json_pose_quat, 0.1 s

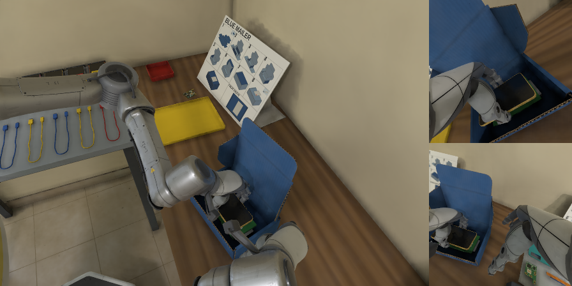R 601 -231 188, -1 42 -91, 100 0 -2, 74, tips 9 -10 133, 16 112 134, 7 47 80, -11 44 71. L 617 -62 82, 0 5 -100, -100 -6 0, 67, tips 11 -7 134, 26 -90 135, 7 -90 135, -11 -46 61. Base. Camera 372 -407 795, 34 59 -74, 86 -50 -1
{"right": {"position": [0.601, -0.231, 0.188], "rotation": [0.157, -0.692, -0.689, -0.147], "gripper": 0.074, "thumb": [0.009, -0.010, 0.133], "index": [0.016, 0.112, 0.134], "middle": [0.007, 0.047, 0.080], "ring": [-0.011, 0.044, 0.071]}, "left": {"position": [0.617, -0.062, 0.082], "rotation": [0.017, -0.729, 0.684, 0.017], "gripper": 0.067, "thumb": [0.011, -0.007, 0.134], "index": [0.026, -0.090, 0.135], "middle": [0.007, -0.090, 0.135], "ring": [-0.011, -0.046, 0.061]}, "base": [0.000, 0.000, 0.000]}

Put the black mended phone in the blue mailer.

{"right": {"position": [0.600, -0.230, 0.188]}, "left": {"position": [0.621, -0.060, 0.055], "rotation": [0.018, -0.730, 0.683, 0.011], "gripper": 0.052, "thumb": [0.011, -0.026, 0.133], "index": [0.025, -0.081, 0.134], "middle": [0.007, -0.081, 0.134]}}
